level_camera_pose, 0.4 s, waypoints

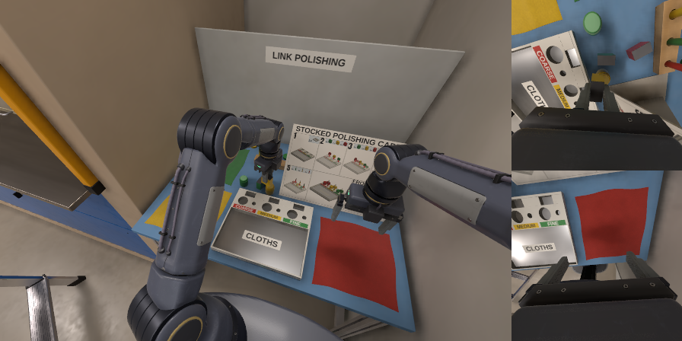R 271 495 278, 0 100 1, 95 0 -32, 110. L 45 610 539, 0 100 0, 61 0 79, 21. Base. Camera 718, 0 73 69, 100 0 0
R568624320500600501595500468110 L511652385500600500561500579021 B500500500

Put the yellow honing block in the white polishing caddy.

R568624319 L517654373500600500535500594000
